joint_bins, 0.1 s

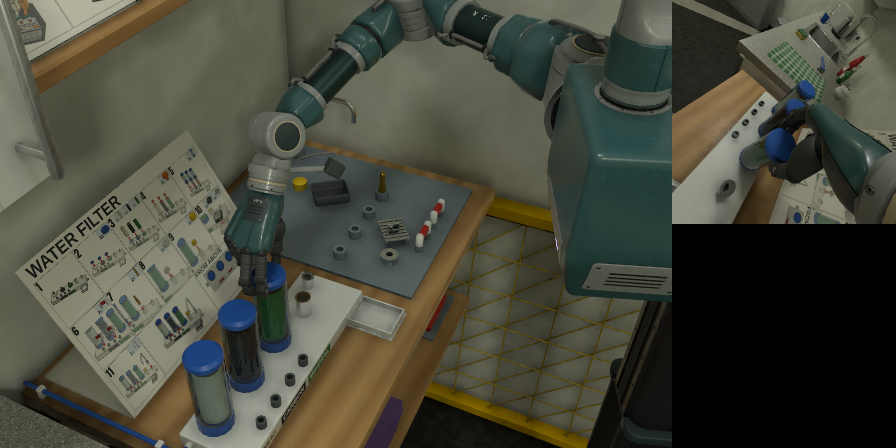R joints 92 49 -114 102 112 -36 -40, 502 -87 183, -1 0 -100, 23 97 0, 51, tips 14 14 124, 25 79 125, 7 80 125, -10 41 58, -21 40 52. Torso joints 854. Base. Camera 283 708 962, 10 -76 -64, -99 -12 -2

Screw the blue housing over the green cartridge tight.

142 123 108 136 99 145 179 96 128 128 128 128 128 128 128 128 128 128 128 128 128 128 128 129 128 128 128
